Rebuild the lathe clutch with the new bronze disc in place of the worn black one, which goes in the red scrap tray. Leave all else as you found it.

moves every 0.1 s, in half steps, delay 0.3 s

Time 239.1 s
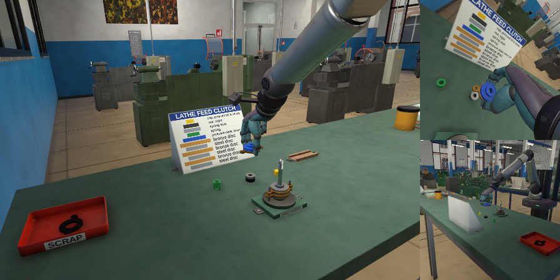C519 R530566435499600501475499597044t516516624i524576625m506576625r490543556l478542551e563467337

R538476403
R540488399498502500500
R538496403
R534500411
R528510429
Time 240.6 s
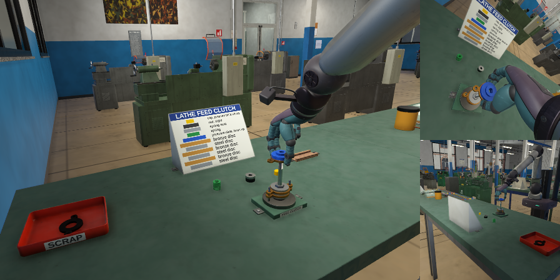C519 R543561401500600501478499597044t516516624i524576625m506576625r490543556l478542551e576456308

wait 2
R502502498
R502506500
R502512500
R502514500
R502520498
R502528498
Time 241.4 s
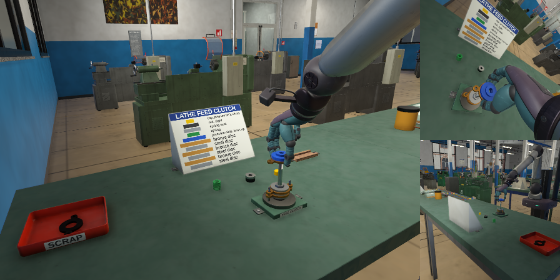C519 R543562401500600501478499597044t516516624i524576625m506576625r490543556l478542551e575456309

R502540498
R502550498t502520496i497489498
R502552498
R502548498
R502534498
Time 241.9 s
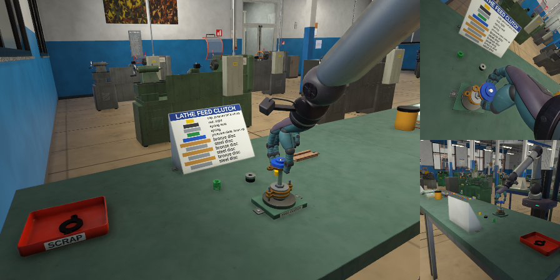C519 R543568402499600501478499597044t516516624i524576625m506576625r490543556l478542551e573457312

R502520498
hold
hold
hold
hold
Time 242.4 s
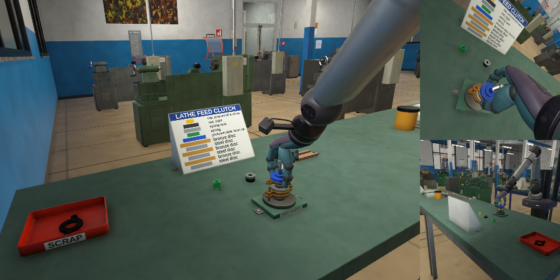C519 R543577402500600501478499597045t517516624i523576625m506576625r490543556l478542551e568459318

hold
R500500498500496500500t500520496i500489498
R500504498500492500500
R502508498500492500500
R502510498500494500500
R502510498
R502510498
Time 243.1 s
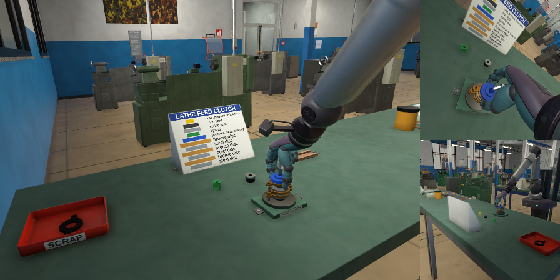C519 R543578401500600501476499597045t516516624i524576625m506576625r490543556l478542551e569459319

R502506498
R502506498t500515497i499492499m500492498
Rt500505500i500497500m500497500
Rt500499500i500501500m500501500
Rt500497500i500503500m500503500
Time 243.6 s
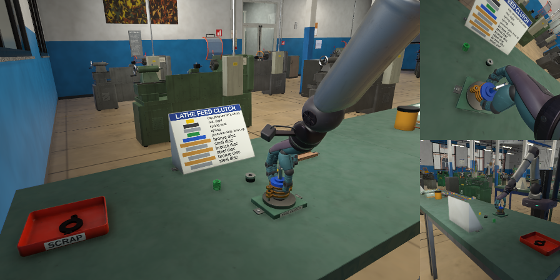C519 R543580401500600501474499596045t516516624i524576625m506576625r490543556l478542551e569460322

Rt500496500i500505500m500505500
Rt499494500i500507500m500507500r500498504l501499504
Rt499496500i500505500m500505500r500499503l500499503
Rm500502500r500498506l501498506
Rt499500500r500499504l500499503
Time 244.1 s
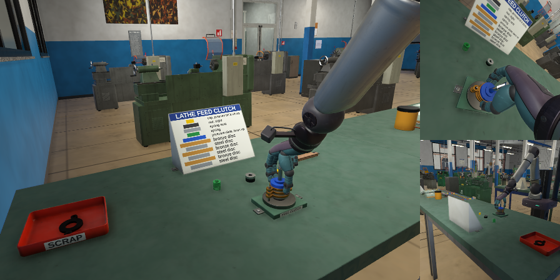C519 R543580401500600501474499596051t516513624i524579625m506580625r490543556l478542551e569460322

Rr500500504l500500503
Rr500500502l500500502
Rr500500502
Rr500500502l501500501
Rr500500502l501500501
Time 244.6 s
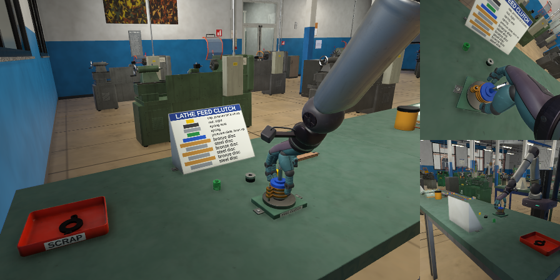C519 R543581401500600501473499596060t515509624i524584625m506584625r490541563l478540557e569460322

Rr500499501
R502490500
R502474500
R502450500
R502424498
R502404498
R500394498
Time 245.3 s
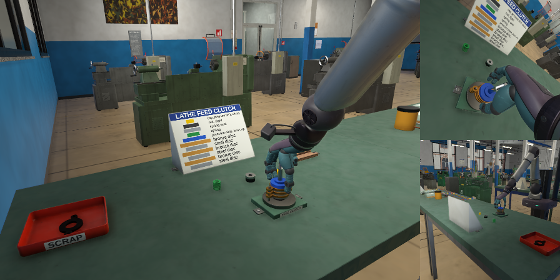C519 R543578402500600501473499596060t515509625i524584625m506584625r490540566l479539559e570460322

R494400502
R484418510
R462442521t500512500i500488500m500488500
R437468539
R415486552t500511500i499490500m500490500
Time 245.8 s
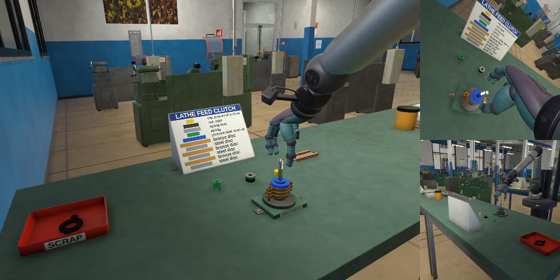C519 R542559402500600501474499596060t515509625i524584625m506584625r490540566l479539559e577456309

R399496562t500503499i499498499m500498499
R391500566500498500500t500502500i500498500m500498500
R386506567t500502500i500497500m500497500
R393520564t501508498i500494499m500495499r500501498l500500498
R403540558t500503500i500499500m500499500r500501500l500500501
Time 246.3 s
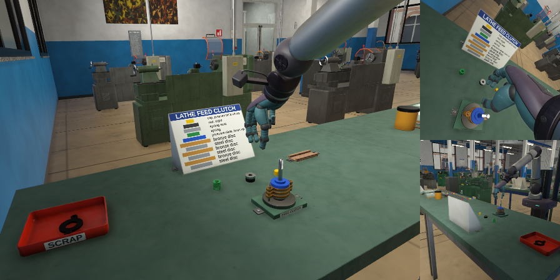C519 R527554411500600501473499596035t515522624i523572625m506572625r490540566l479539559e573458314

R421562548500500500500t500498500i500502500m500502500r500500501
R443582535
R464596521
R482604512
R494602504
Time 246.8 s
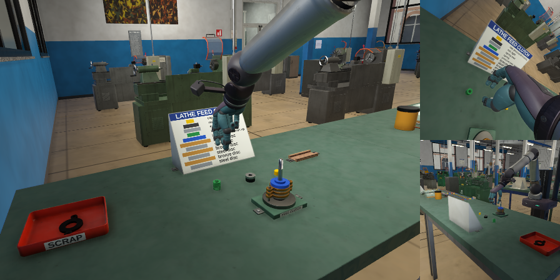C519 R506561423500600500473500596030t515524624i524570625m506570625r490540566l479539560e558465330

R500592500
R502568498
R502540498
hold
R502506500
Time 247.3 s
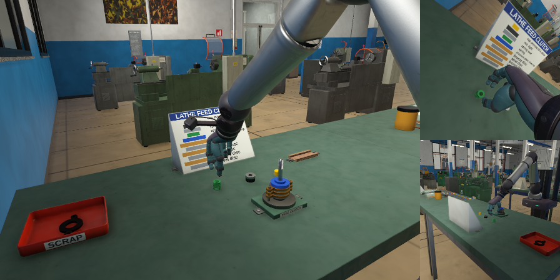C519 R503582425500600500473500596033t515523624i524570625m506571625r490540566l479539560e547474338

hold
hold
hold
hold
R502508498500498500500
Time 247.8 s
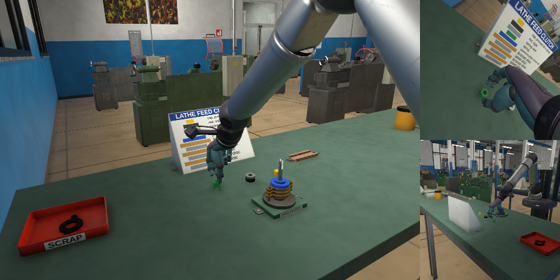C519 R503585425500600500473500596033t515523624i524570625m506571625r490540566l479539560e544476340

R502516498
R502524498
R502526498
R500524498500500502500
R502520498
R502512500
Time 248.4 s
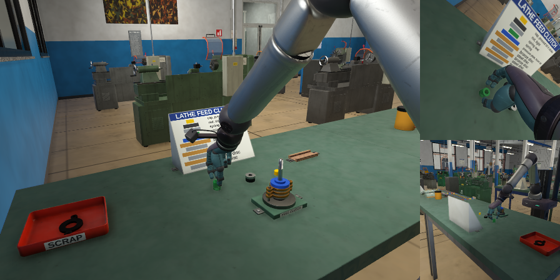C519 R503588425500600500472500596033t515523624i524570625m506571625r490540566l479539560e544477340

R502506500
hold
hold
Rt500504500i500496500m500496500
hold
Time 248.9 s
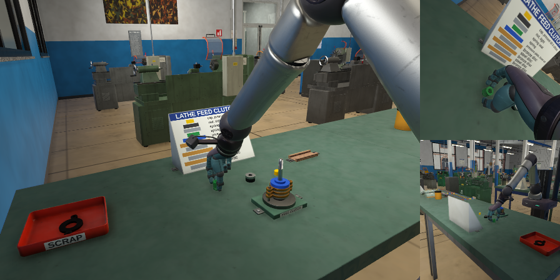C519 R502592425500600500472500596033t515523624i524570625m506571625r490540566l479539560e542479342

Rt500504500i500496500m500496500
Rt500503500i500496500m500496500
Rt500503500i500496500m500496500
Rt500503500i500496500m500496500
Rt500503500i500496500m500496500
Rt500499500i500496500m500501500
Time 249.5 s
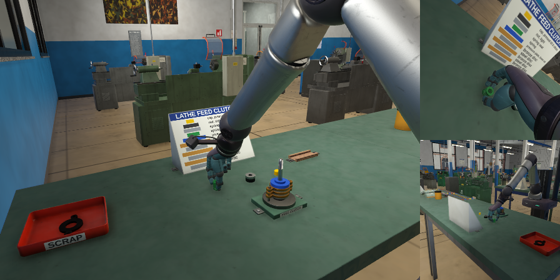C519 R502592425500600500472500596023t515527624i524565625m506566625r490540566l479539560e542479342

Ri500496500m500501500
Rt500506499i500499499m500497499r500500499l500500499
Rt501512497i499498498m500494498r500500497l500500497
Rt501509498i499499499m500496499l501500497
Rt501508498i499497499r500500497
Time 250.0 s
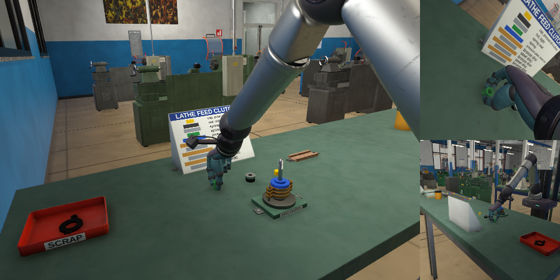C519 R502592425500600500472500596019t515527624i524560625m506564625r490540566l479539560e542479342

Rt501509498i499496499m499495498r500500497l501501498
Ri499495499r500500497l500500498
Rt501510498m500494498r500500497l500500498
Rt500510497r500500497l500500498
Ri500495498l500501498
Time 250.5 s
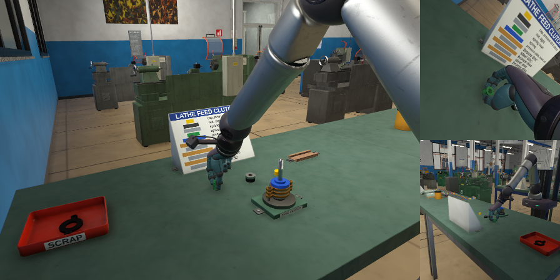C519 R502592425500600500472500596016t515530624i523561625m506562625r490540562l479540556e542479342

Rr500501498l500501498
Rr500501498l500501498
Rt501511497i499495499
R502492498r499501499l500501499
R502476498t501512497m499494498
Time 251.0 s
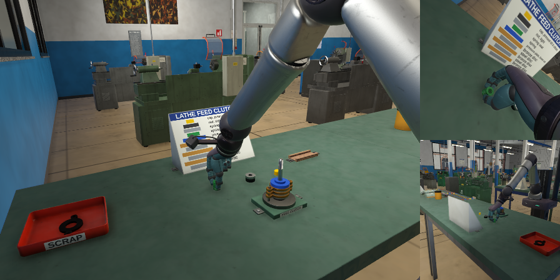C519 R502592425500600500472500596016t515530624i524561625m507562625r490540558l479541553e542479342

R502450500m499493497r500501499
R504420500i499494498r500502499
R504396498
R506380498
R514376492
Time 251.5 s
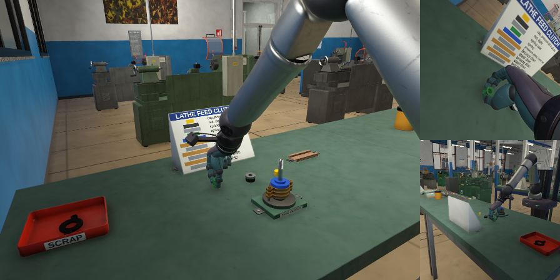C519 R502589425500600500472500596015t515531624i524561625m506562625r490542556l478542551e543478341

R528380483
R551394471498498500500
R573416458
R591442446
R603466438
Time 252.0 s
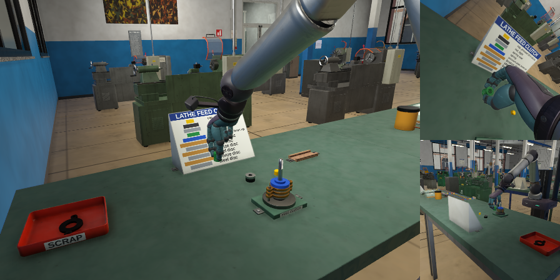C519 R504566424500600500472499596015t515531624i524560625m506561625r490543556l478542551e554468333

R609484434
R612494432
R609498434
R599500438500498500500t501513496
R581508450
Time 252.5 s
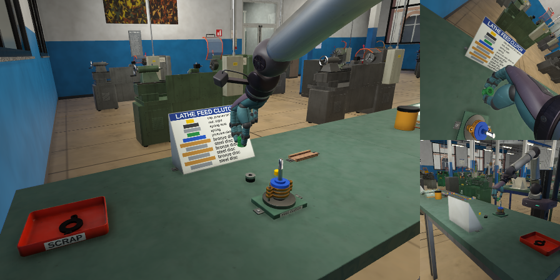C519 R522554414500600500471500596015t515531624i524560625m506561625r490543556l478542551e569459320

R559520465
R536524479i499494498
R518520490
hold
hold
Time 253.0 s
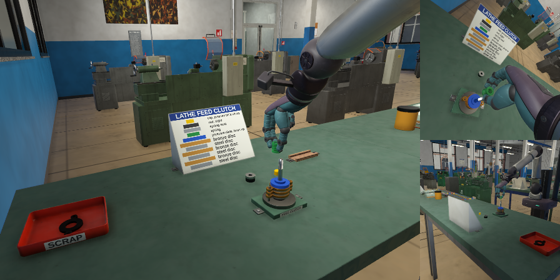C519 R541555403499600500470500596015t515531624i524560625m506562625r490543556l478542551e579456308

hold
R502500498
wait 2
R500504498
R500510498
R500516498
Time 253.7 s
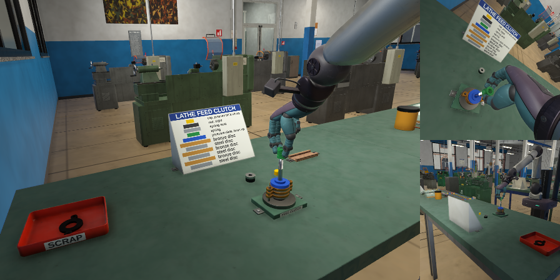C519 R543558401500600500470500595015t515531624i524560625m506562625r490543556l478542551e579456308

R502520498
R502532498
R502546498
R502558498
R502558500
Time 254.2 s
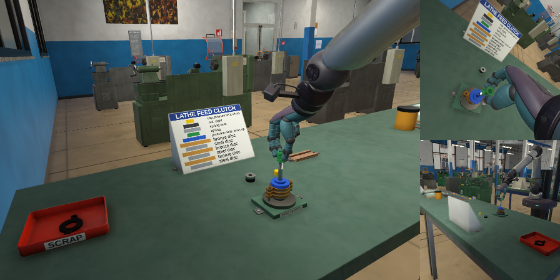C519 R543561401500600500470500595015t515531624i524560625m506562625r490543556l478542551e579456309

R502548500
R502532498
R502518498
Rt500510497i499495498m500495498
Rt500503499i500498499m500498499
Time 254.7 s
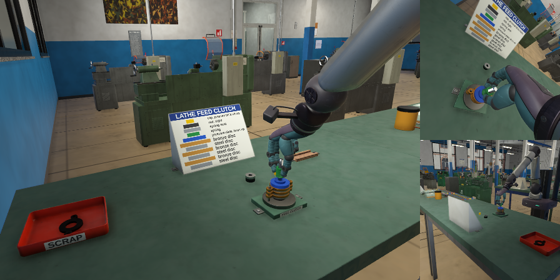C519 R543572401500600500470500595015t515531624i524560625m506562625r490543556l478542551e576458316

R502500500t500499500i500501500m500501500
Rt500497500i500504500m500503500
Rt500496500i500505500m500505500
Rt500493500i500508500m500508500r500498504l501498503
Rt500496500m500506500r500499503l500499503
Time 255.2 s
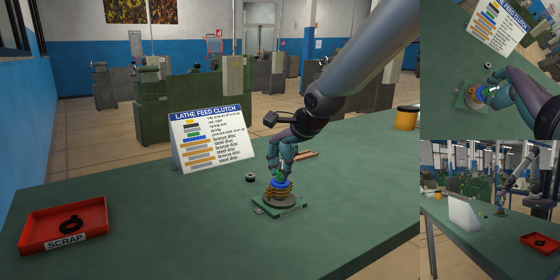C519 R543573401500600500470500595018t515529624i524561625m506563625r490543556l478542551e575458318

Rr500498506l500498505
Rr500499504l500499503
Rr500500504l500500503
Rr500500502l501500502
Rr500500502
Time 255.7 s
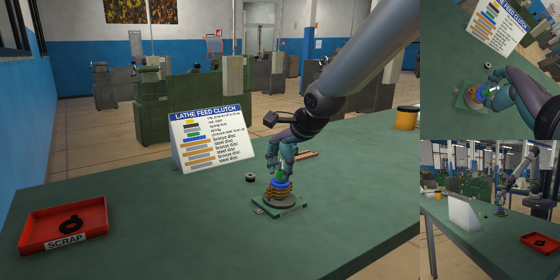C519 R543573401500600500470500595032t515523624i524570625m506571625r490541561l478540556e575458318

Rr500500502l501500501
Rr500500502l500500501
hold
R502490498t500496500i500504500m500504500r500499501l500499501
R502474498
R502446498
R502420498
R500408504
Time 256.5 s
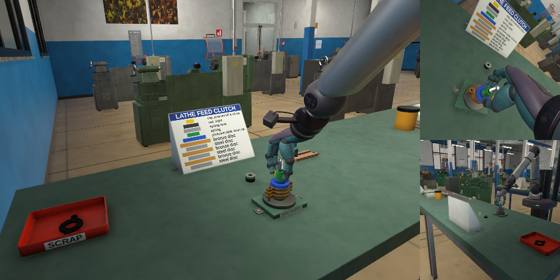C519 R543573401500600500470500595034t515522624i524571625m506572625r490541566l478539559e575458318

R496414514
R485436538
R474462569
R466484597
R457500615
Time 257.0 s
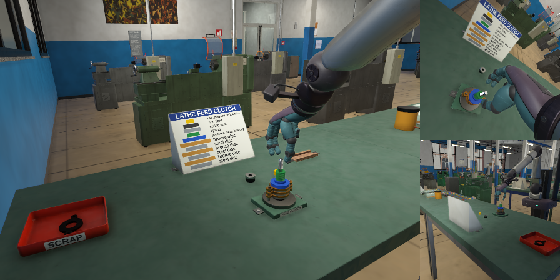C519 R543559402500600500470500596040t515519624i524574625m506575625r490540566l478539560e579456309

R457516619
R459538613
R466562595
R476584571502502500500
R485600546
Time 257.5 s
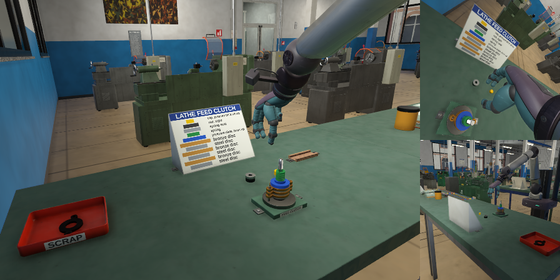C519 R535555421500600499470501595040t515519624i524574625m506575625r490540566l478539560e573460323

R493610524
R498606510
R500596502
R502572498
R502544496
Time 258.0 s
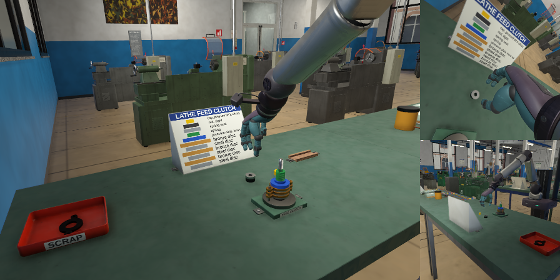C519 R530572436500600499471501596040t515519624i524574625m506575625r490540566l478539560e565469342

R502520496
R502506498
hold
hold
hold
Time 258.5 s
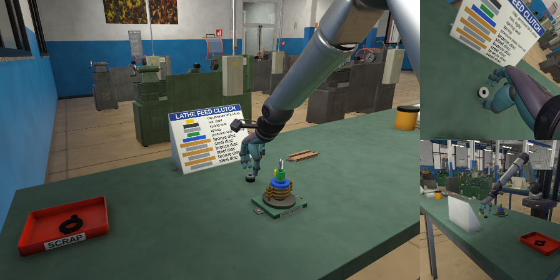C519 R530586436500600500471500596040t515519624i524574625m506575625r490540566l478539560e562474349

hold
R500508500
R498518500
R498524500
R500522500
hold
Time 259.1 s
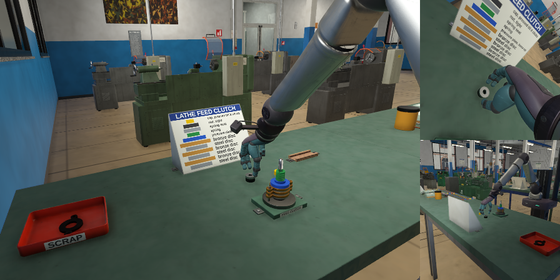C519 R530587436500600500471500596040t515519624i524574625m506575625r490540566l478539560e562475349

R502508498
hold
hold
hold
Rt500505500i500496500m500496500
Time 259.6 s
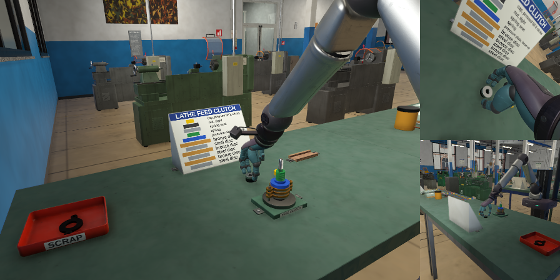C519 R529591436500600500471500596040t515519624i524574625m506575625r490540566l478539560e561477351

hold
Rt500505500i500496500m500496500
Rt500504500i500496500m500496500
Rm500496500
Rt500503500i500496500m500496500
Rt500499500i500496500m500496500
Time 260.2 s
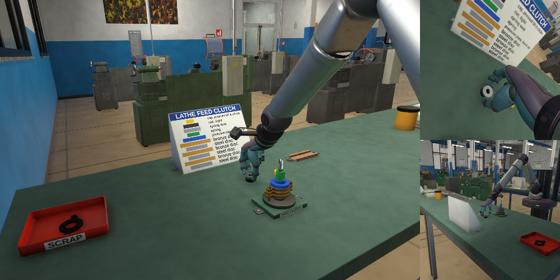C519 R529591436500600500471500596031t515524624i524570625m506571625r490540566l478539560e561477351

Rt500503500i499500500m500499500
Rt501510498i499498500m500497499r500501498l500501498
Rt502517496i499495499m500495498r500500497l501500497
Rt501517495i499493498m500493497r500500497l501501497
Rt501517495i499490497m500491496r500500497l501501497
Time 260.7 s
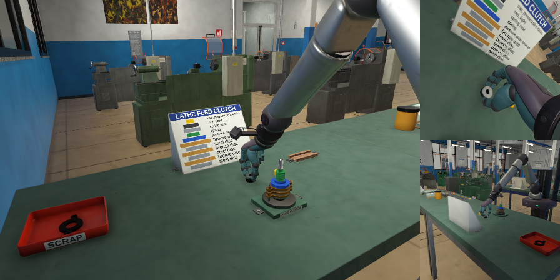C519 R529591436500600500471500596027t515525624i524566625m506566625r490540566l478539560e561477351

Rm500491497r500500497
Rr500500497l500500498
Rr500500497l500500498
hold
Rr500501497l500501498
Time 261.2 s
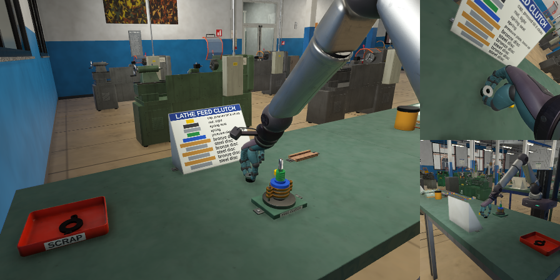C519 R529591436500600500471500596023t515528624i524566625m506566625r490540562l479540555e561477351

hold
R502496498
R502482498r499501499l500501499
R502464498
R502432498
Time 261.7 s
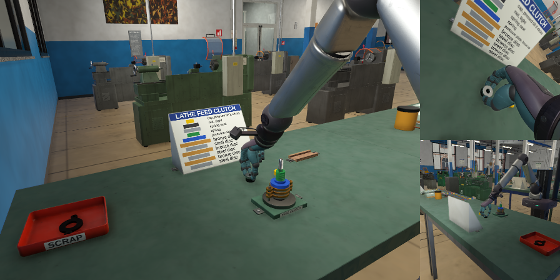C519 R529591436500600500471500596023t515528624i524566625m506566625r490541557l479541552e561477351

R502404498r500501499
R502380496
R504372490
R511376472
R519388452
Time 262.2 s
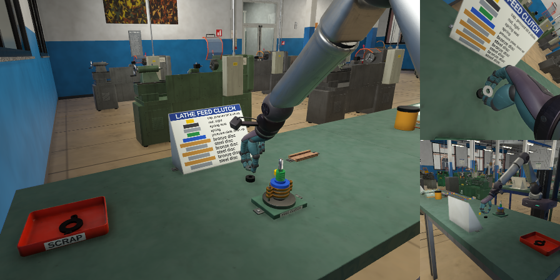C519 R530582436500600500471500596023t515528624i524566625m506566625r490542556l478542551e563473347

R530414425
R538440401
R545466385
R547484379
R545498387
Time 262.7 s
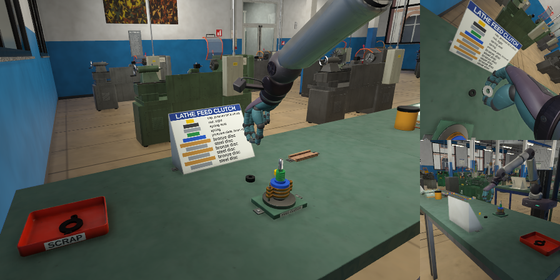C519 R532558430500600500471500596023t515528624i524566625m506566625r490543556l478542551e569463331

R538510401
R528524429
R519536454
R510532478
R504520490
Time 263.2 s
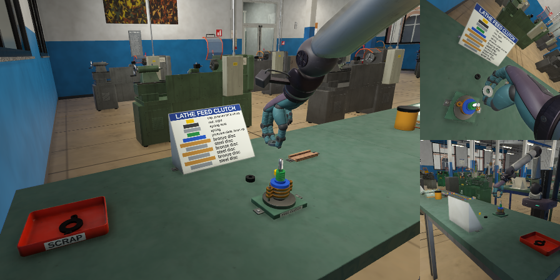C519 R541554407500600501471499596023t515528624i524566625m506566625r490543556l478542551e578457310

R502508496
hold
hold
R502500500
hold
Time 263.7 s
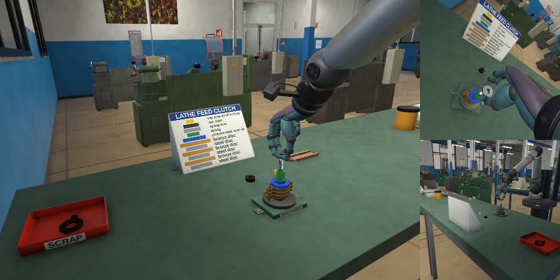C519 R543560401500600500471500596023t515528624i524566625m506566625r490543556l478542551e578456308

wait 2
R502504498
R502510498
R502516498
R502520498
R502528498
R500538500
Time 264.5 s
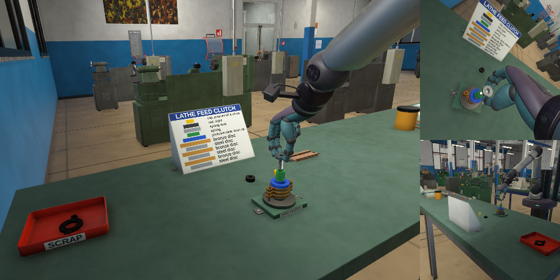C519 R543561401500600500471500596023t515528624i524566625m506566625r490543556l478542551e578456309

R502536500
R502528500
R502516498
R502508498t501512497i499493498m500493497
Rt500504499i500498499m500498499
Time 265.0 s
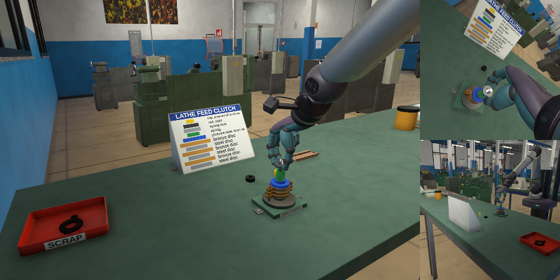C519 R543567401500600500471500596023t515528624i524566625m506566625r490543556l478542551e576457313

Rt500499500i500501500m500501500
Rt500497500i500504500m500503500
Rt500496500i500505500m500505500
Rt500493500i500506500m500507500r500500503l501498502
Rt500495500i499504500m500505500r500499504l500499502
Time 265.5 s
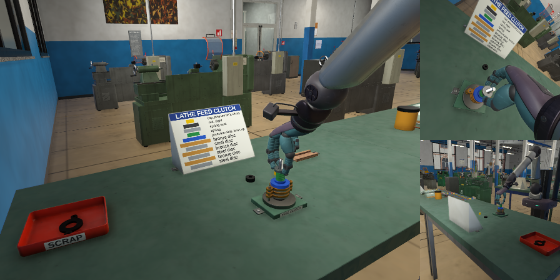C519 R543569401500600500471500596026t515526624i525567625m506567625r490543556l478542551e575457315

Rm500502500r500498507l500498505
Rr500500504l500500504
Rr500500503l500500502
Rr500500502l500500502
Rr500500502
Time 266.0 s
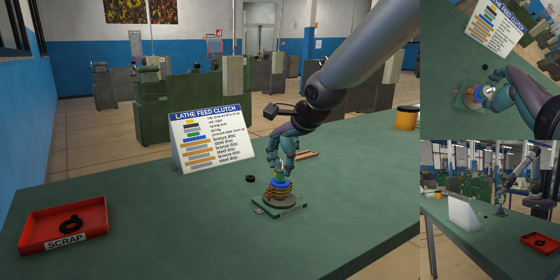C519 R543569401500600500471500596039t515520624i524574625m506574625r490541561l478540554e576457314

Rr500500502
Rl501500501
Rr500499501l501500501
R502490498
R502474498l500499501
R502450500
R500428502
